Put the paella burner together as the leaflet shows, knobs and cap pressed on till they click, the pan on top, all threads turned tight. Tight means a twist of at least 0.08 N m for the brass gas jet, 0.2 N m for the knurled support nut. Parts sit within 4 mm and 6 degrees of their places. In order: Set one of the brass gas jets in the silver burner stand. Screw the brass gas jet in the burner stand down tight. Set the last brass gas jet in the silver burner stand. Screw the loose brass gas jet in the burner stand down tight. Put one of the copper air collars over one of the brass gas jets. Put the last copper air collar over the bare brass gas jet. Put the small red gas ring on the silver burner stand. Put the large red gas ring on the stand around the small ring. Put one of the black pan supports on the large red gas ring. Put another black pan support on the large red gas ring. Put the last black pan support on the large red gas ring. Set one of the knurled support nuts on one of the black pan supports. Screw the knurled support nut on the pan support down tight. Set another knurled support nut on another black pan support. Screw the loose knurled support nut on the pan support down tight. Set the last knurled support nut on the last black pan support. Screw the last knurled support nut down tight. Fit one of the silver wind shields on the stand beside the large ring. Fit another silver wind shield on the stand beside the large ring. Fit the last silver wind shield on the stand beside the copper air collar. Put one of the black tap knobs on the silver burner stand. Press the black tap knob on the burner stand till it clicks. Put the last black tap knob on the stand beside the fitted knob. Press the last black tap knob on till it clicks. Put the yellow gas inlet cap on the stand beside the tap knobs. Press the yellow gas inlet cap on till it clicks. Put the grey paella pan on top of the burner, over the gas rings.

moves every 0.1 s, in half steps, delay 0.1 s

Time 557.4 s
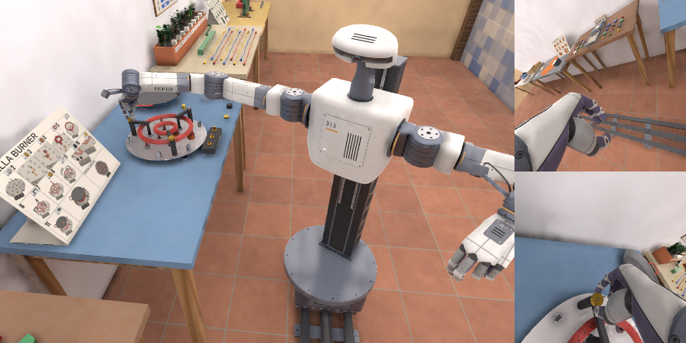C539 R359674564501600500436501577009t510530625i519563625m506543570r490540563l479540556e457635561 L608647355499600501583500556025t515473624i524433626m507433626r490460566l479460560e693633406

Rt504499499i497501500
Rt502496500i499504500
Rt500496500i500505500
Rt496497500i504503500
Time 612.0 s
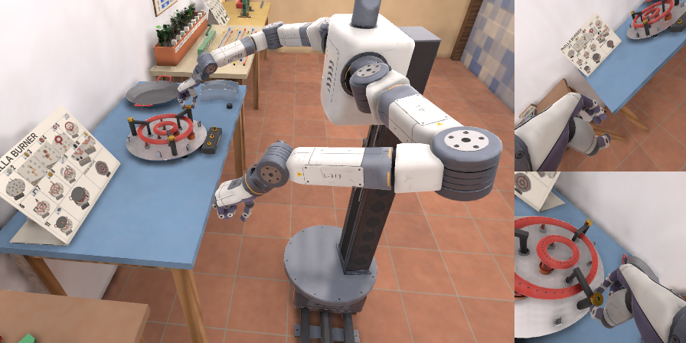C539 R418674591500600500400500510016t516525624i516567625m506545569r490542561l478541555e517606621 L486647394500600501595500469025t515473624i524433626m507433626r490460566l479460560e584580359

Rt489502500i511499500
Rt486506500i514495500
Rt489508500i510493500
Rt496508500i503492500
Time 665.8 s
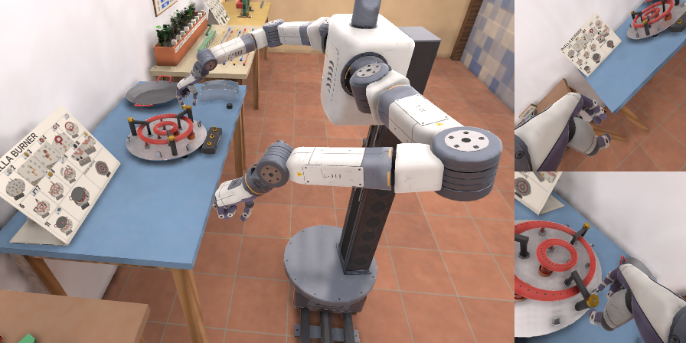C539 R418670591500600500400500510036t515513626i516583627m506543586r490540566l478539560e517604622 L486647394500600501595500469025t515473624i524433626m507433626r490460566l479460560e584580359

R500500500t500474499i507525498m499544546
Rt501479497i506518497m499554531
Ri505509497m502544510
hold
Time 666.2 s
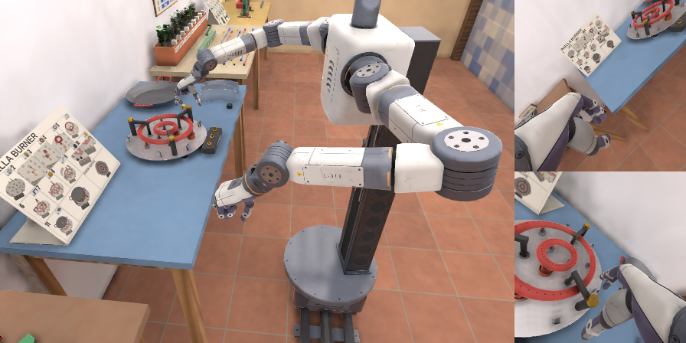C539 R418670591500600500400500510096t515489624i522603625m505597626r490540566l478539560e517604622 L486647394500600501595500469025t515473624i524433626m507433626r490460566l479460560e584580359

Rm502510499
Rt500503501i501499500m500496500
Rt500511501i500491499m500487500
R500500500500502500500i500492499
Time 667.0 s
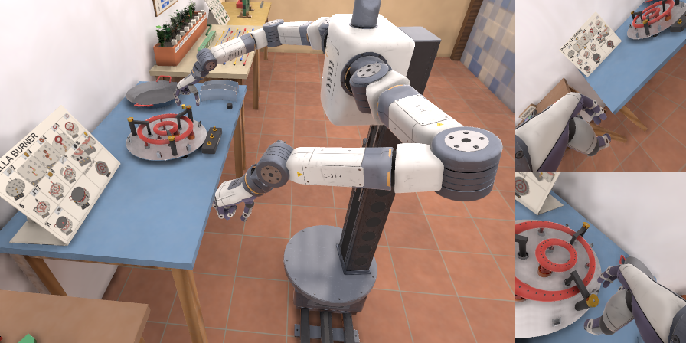C539 R418670591500600500401500511062t515507624i524585626m506583626r490540566l478539560e517604622 L486647394500600501595500469025t515473624i524433626m507433626r490460566l479460560e584580359

R500502500t500511500i500489500m500488500
R500502500t500510500m500493500
R500504500499502502500t500508500i500495500m500495500
Rt500503500i500495500m500497500
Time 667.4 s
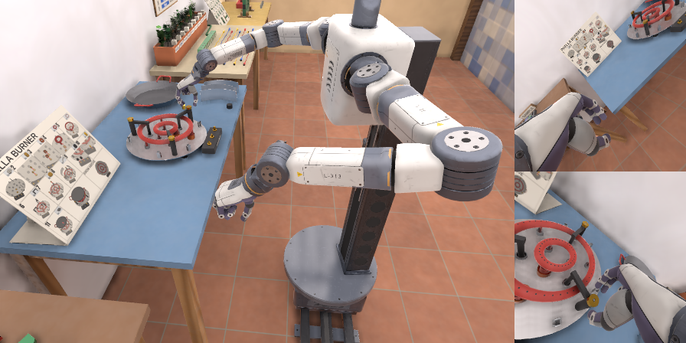C539 R418671591500600500401500513038t515520624i524574626m506573625r490540566l478539560e517604622 L486647394500600501595500469025t515473624i524433626m507433626r490460566l479460560e584580359

R500502500500502500500t500503500
R500502500500502500500t500503499m500497499
R500502500500504500500t500502500m500499500
R500504500
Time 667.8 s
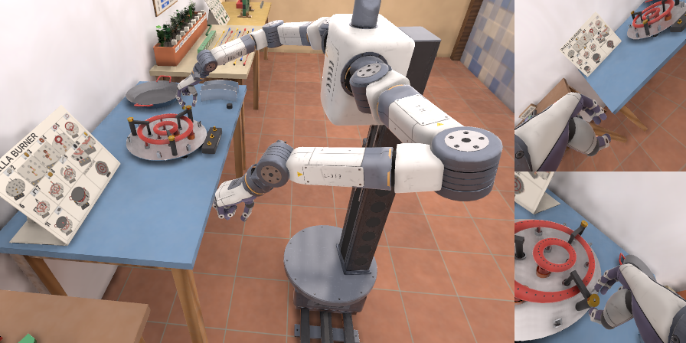C539 R418671591500600500401500516031t515524624i524570626m506570625r490540566l478539560e517604622 L486647394500600501595500469025t515473624i524433626m507433626r490460566l479460560e584580359

R498504499500502500500m500501500
R500504500500502500500
R500502500
R500502500500502500500
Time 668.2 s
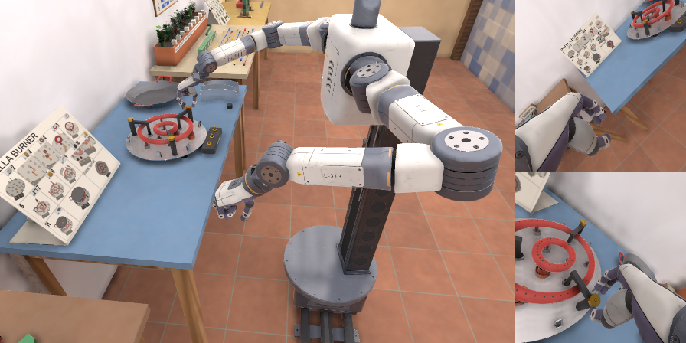C539 R418672591500600500401500517032t515523624i524570626m506570625r490540566l478539560e516605621 L486647394500600501595500469025t515473624i524433626m507433626r490460566l479460560e584580359

R500504500500502500500
R500504500500504500500
R500504500
R500504500500502500500
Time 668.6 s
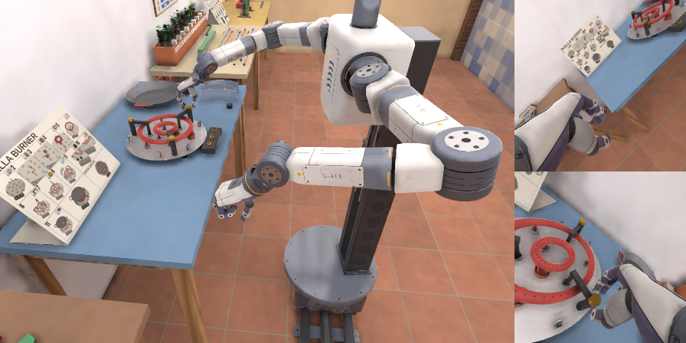C539 R418673591500600500402500519032t515523624i524570626m506570625r490540566l478539560e516605621 L486647394500600501595500469025t515473624i524433626m507433626r490460566l479460560e584580359

R500506500500502500500
hold
R500504500500502500500
R500504500
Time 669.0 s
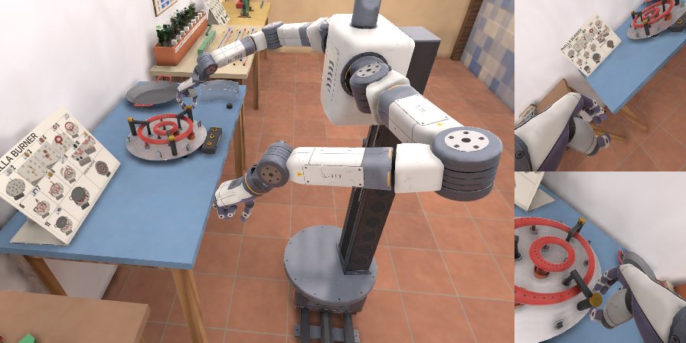C539 R418673591500600500402500520032t515523624i524570626m506570625r490540566l478539560e516606621 L486647394500600501595500469025t515473624i524433626m507433626r490460566l479460560e584580359

hold
R500502500
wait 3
Rt500505500i500494500m500496500
hold
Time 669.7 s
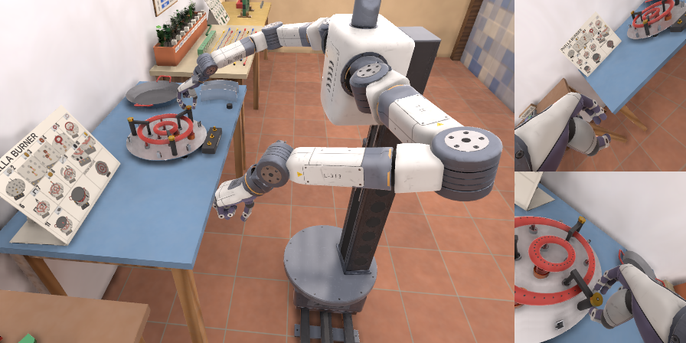C539 R418674591500600500402500520030t515524625i524569626m506570625r490540566l478539560e516606621 L486647394500600501595500469025t515473624i524433626m507433626r490460566l479460560e584580359

Rt500505500i500494500m500496500
Rt500500499i500494500m500496501
Rt500499500i500494500m500496501
Ri500499500m500495500
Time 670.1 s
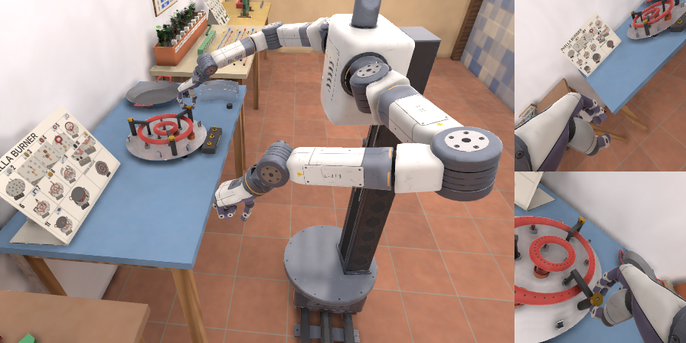C539 R418674591500600500402500520022t515526624i524562626m506564626r490540566l478539560e516606621 L486647394500600501595500469025t515473624i524433626m507433626r490460566l479460560e584580359

Rm500494499
Rm500494499
Rt501511498i499492498m500495498r500500499l501500499
Rt502525492i498485495m499489494r500500497l501501498
Rt504536485i497480492m499483491l501500497
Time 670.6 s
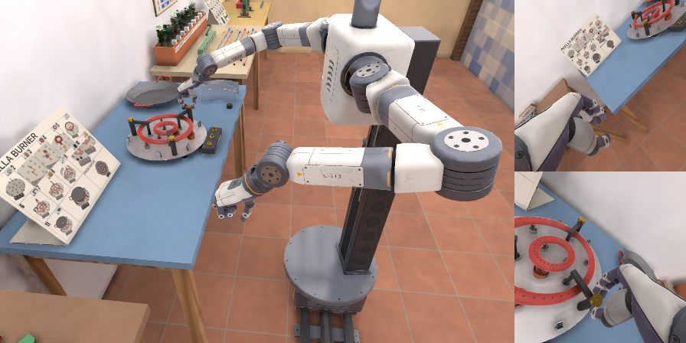C539 R418674591500600500402500520018t515528624i524560626m506561625r490540565l479539559e516606621 L486647394500600501595500469025t515473624i524433626m507433626r490460566l479460560e584580359

Rt503530488i497484494m499486493r500500497l501500497
Rt502525491i497487495m500488494r500500497l500500498
Ri496486495r500500497l500500498
Rr500500497l500500498
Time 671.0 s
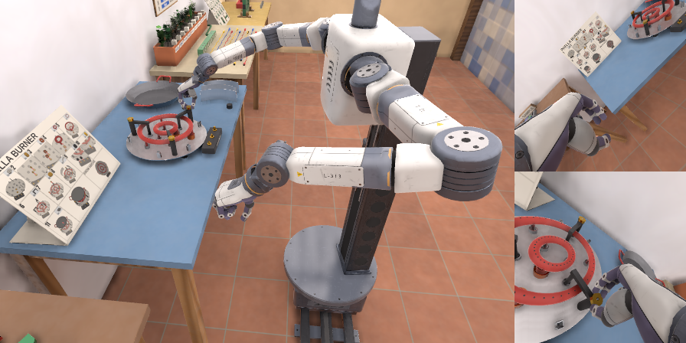C539 R418674591500600500402500520017t515529624i525560626m507560625r490540561l479539555e516606621 L486647394500600501595500469025t515473624i524433626m507433626r490460566l479460560e584580359

hold
Rt503525491r500501497l500501498
R500500500500502500500
R501500498500524500500
R501500498500552500500r499501498l500501498
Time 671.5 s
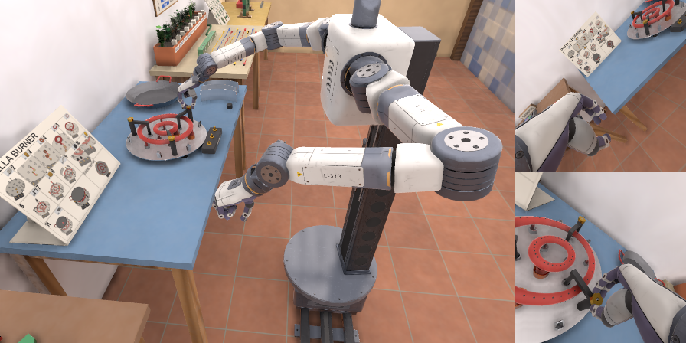C539 R418674591500600500403500526017t515529624i525560626m507561625r490541558l479540553e516606620 L486647394500600501595500469025t515473624i524433626m507433626r490460566l479460560e584580359

R500500500500570500500t503526490i497485494
R500500500500576500500t504529489i496484494m498484493r500501499e462510461
R500498500501576498500r500502499l500501499
R500498500501574498500t505526491i497487495m499486494
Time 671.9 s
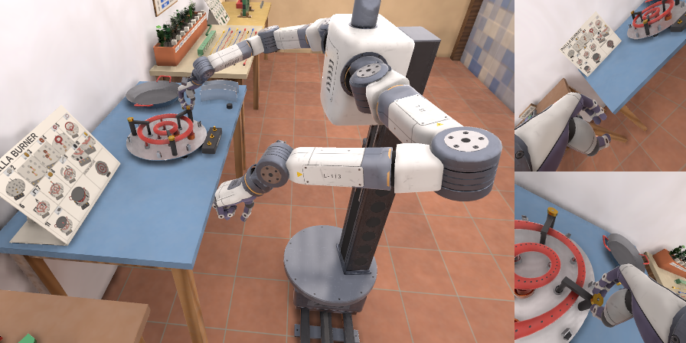C539 R418674590499600499423500564016t514529624i524559625m506562625r490542556l478541551e509609613 L486647394500600501595500470025t515473624i524433626m507433626r490460566l479460560e584580359

R502500501500552500500t504524492
R504500501500524500500t505527489i498486494m500485492
Rt505531487i497485493m499483491
Rt506534485i497483493m498481490
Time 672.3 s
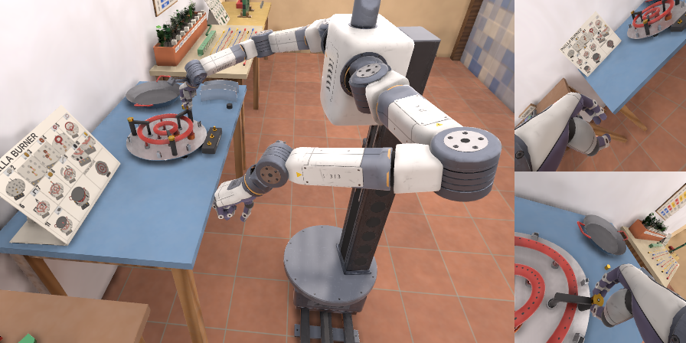C539 R418674591499600500446500584016t514530624i524558625m507562625r490543555l478542551e505610608 L486647394500600501595500469025t515473624i524433626m507433626r490460566l479460560e584580359

R503498500
R503498500500508500500
R502498501498532499500i495484493
R500498500498552499500t505531486m500482491
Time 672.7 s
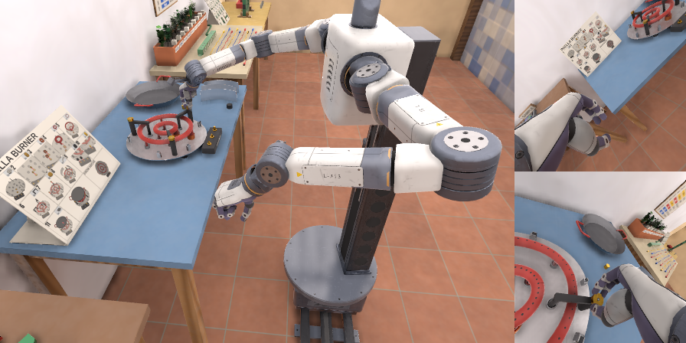C539 R418674591499600500450500587014t515530624i526558625m505560625r490543555l478542551e504611606 L486647394500600501595500469025t515473624i524433626m507433626r490460566l479460560e584580359

R500498500500562500500t505524491i495487495m501487495e463502447
R500498500501554498500t506528489i496485494m501486494
R502498501500532500500t508531487i496483493m500484492
Rt509533485i496482492m499482490
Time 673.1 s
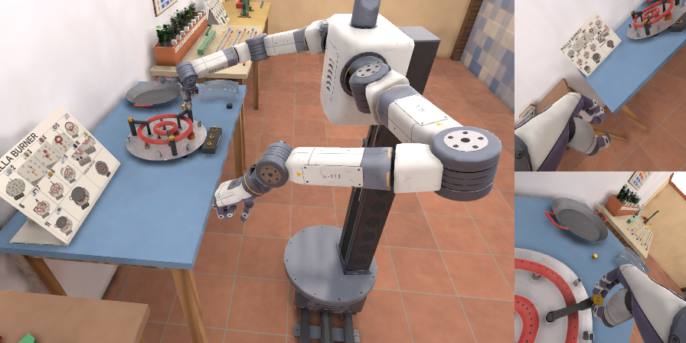C539 R418674591500600500487500599015t512530624i524559625m506561625r490543555l478542551e498611597 L486647394500600501595500469025t515473624i524433626m507433626r490460566l479460560e584580359

R503500500
Rm501483491
R503498500501502498500t510533486
R503498500501516498500
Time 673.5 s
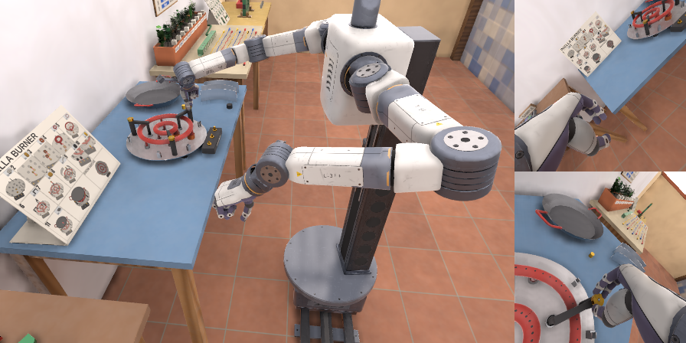C539 R418674591499600500488500599015t512530624i523559625m505561625r490543555l478542551e498611597 L486647394500600501595500469025t515473624i524433626m507433626r490460566l479460560e584580359

R500498500500534500500
R500500500498546499500
R501498498500550500500
R501498498500536500500t512534485
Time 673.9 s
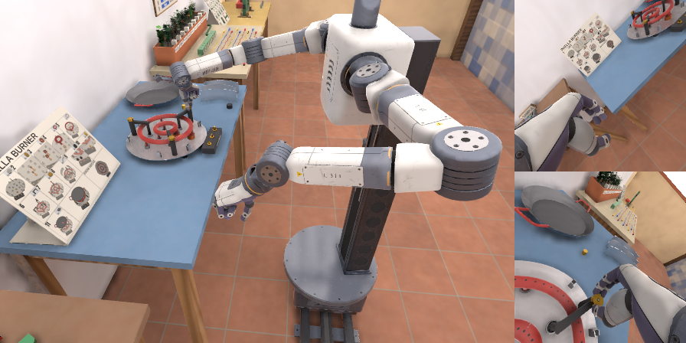C539 R418674591500600500516500599015t511530624i523559625m507561625r490543555l478542551e493612588 L486647394500600501595500470025t515473624i524433626m507433626r490460566l479460560e584580359

hold
hold
hold
Rt509521493i498489496m499488495
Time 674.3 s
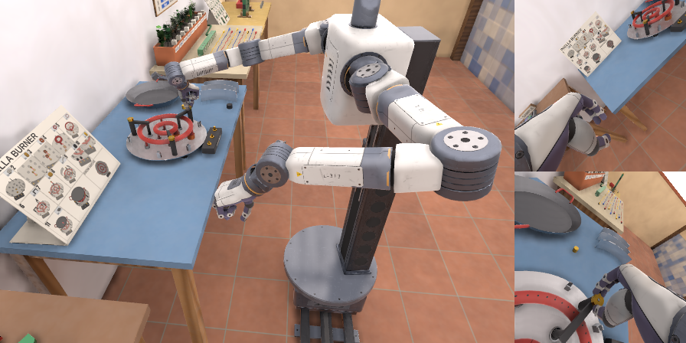C539 R418674591499600500523500597015t510530623i523559625m507562625r490543555l478542551e492612586 L486647394500600501595500469025t515473624i524433626m507433626r490460566l479460560e584580359

R501496498t502504499i500498499m500498499
Rt500498500i500502500m500502500
Rt500496500i499504500m500503500
R501496498t501493500i500509500m500507500r500499501l500499501
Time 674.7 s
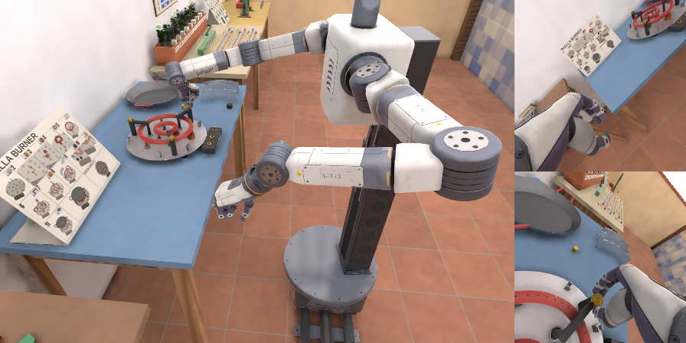C539 R418674591500600500523500597021t510527624i524562626m507564625r490543555l478542551e492612586 L486647394500600501595500469025t515473624i524433626m507433626r490460566l479460560e584580359

R500496500t503494501i499509500m500508500r500499502
Rt504497501m499504500r500498506l501498505
Rt503500501i500502500r500499504l501499504
Rt502502500r500499507l501499506
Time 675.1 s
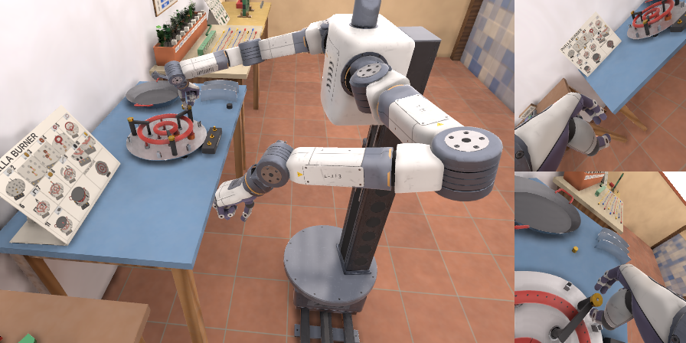C539 R418673591499600500523500597033t514523625i524570626m506570625r490541561l478540555e492612586 L486647394500600501595500469025t515473624i524433626m507433626r490460566l479460560e584580359

hold
Rt501501500r500499504l500499504
Rr500500502
Rr500500501
R500500500500478500500t500499500
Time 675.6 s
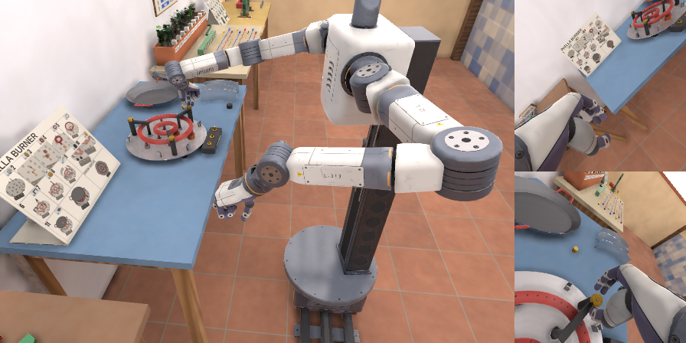C539 R418673591499600500523500597031t515524624i524570626m506570625r490540566l478539560e492612586 L486647394500600501595500469025t515473624i524433626m507433626r490460566l479460560e584580359

R500500500500438500500
R502500501500406500500e551494602
R504500501500392500500
R504500498500388500500
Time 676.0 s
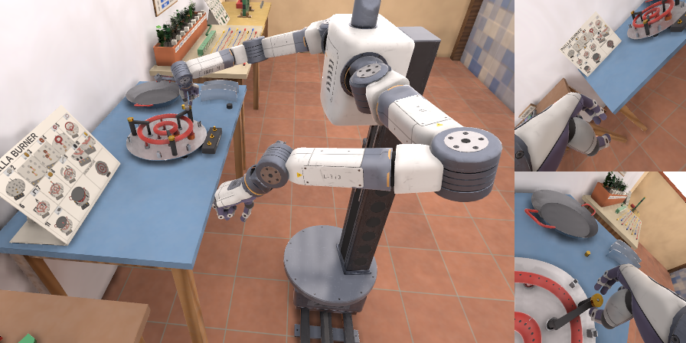C539 R418673591500600500478500598032t514523624i524570626m506570625r490540566l478539560e501611602 L486647394500600501595500469025t515473624i524433626m507433626r490460566l479460560e584580359

R501500498500386500500e562478587
R500500500499388502500
R500500500499388502500
R500500500499408502500
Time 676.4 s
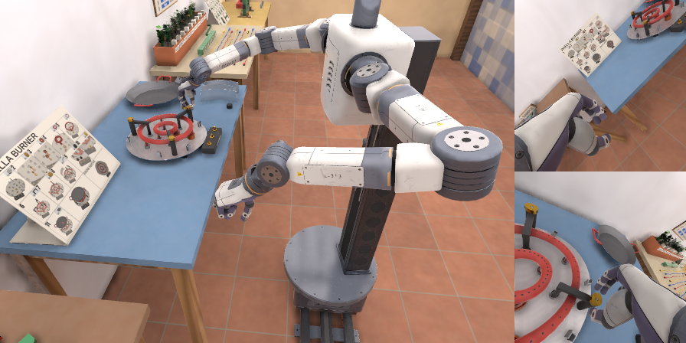C539 R419673591500600500415500553032t514523624i524570626m506570625r490540566l478539560e513607618 L486647394500600501595500469025t515473624i524433626m507433626r490460566l479460560e584580359

R499498502499448502500
hold
hold
hold
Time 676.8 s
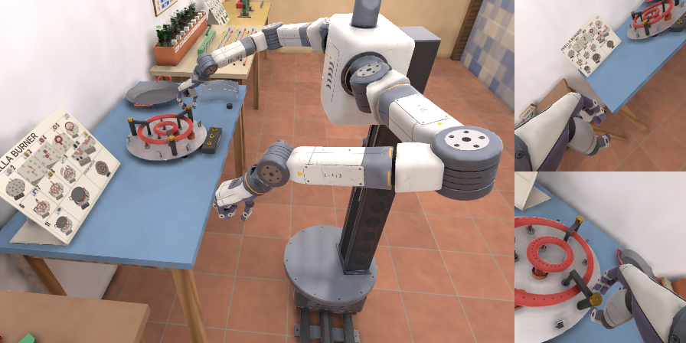C539 R418673591500600500403500523032t514523624i524570626m506570625r490540566l478539560e516606620 L486647394500600501595500470025t515473624i524433626m507433626r490460566l479460560e584580359

R500504500500500500500
R500506500
R500506500
hold
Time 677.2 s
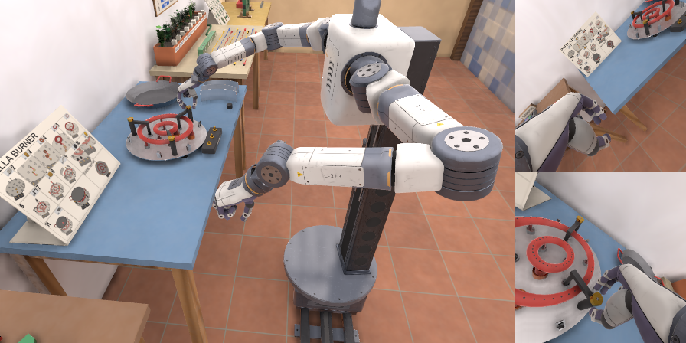C539 R419674591500600500403500523032t514523624i524570626m506570625r490540566l478539560e516606620 L486647394500600501595500469025t515473624i524433626m507433626r490460566l479460560e584580359

hold
hold
Rt501506500i500494500m500495500
hold
Ri500494500m500495500
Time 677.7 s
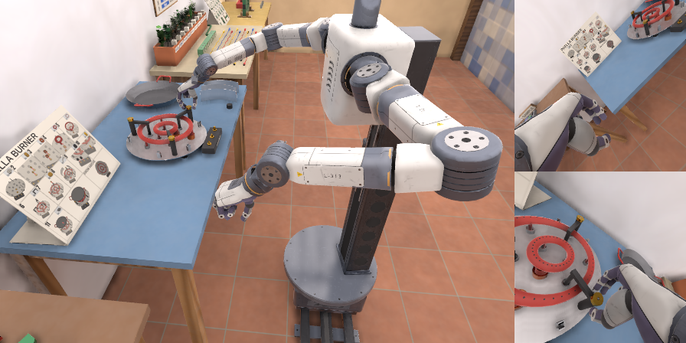C539 R419674591500600500403500523024t515527624i524566626m506566625r490540566l478539560e516606620 L486647394500600501595500469025t515473624i524433626m507433626r490460566l479460560e584580359

Rt500505500i500494500m500495500
Rt500499500i500494500m500495500
Rt500499500i499499500m500495500
Rt501509498i499495498m500497498
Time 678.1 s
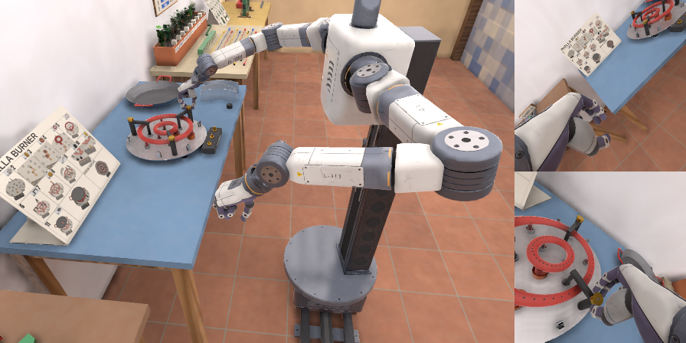C539 R418674591500600500403500523021t515527625i524563626m506562626r490540566l478539560e516606620 L486647394500600501595500469025t515473624i524433626m507433626r490460566l479460560e584580359

Rt502524493i498489496m500492496r500500498l501501498
Rt504534486i497483493m499487493r500500497
Rt503527490i497486495m499489495l501501497
Rt503525491r500500497
Ri498485495r500500497l500500498
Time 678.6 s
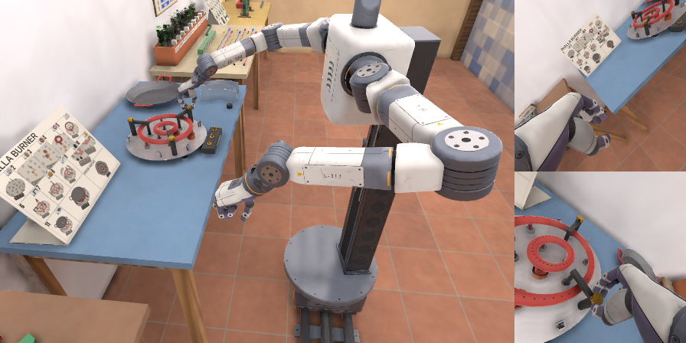C539 R419674591500600500403500523017t514530624i523562626m506562625r490541563l479540557e516606620 L486647394500600501595500469025t515473624i524433626m507433626r490460566l479460560e584580359

Rl500500498
Rr500500497l500500498
hold
R500500500500504500500t504526490r500501497l500501498
R500500500500530500500
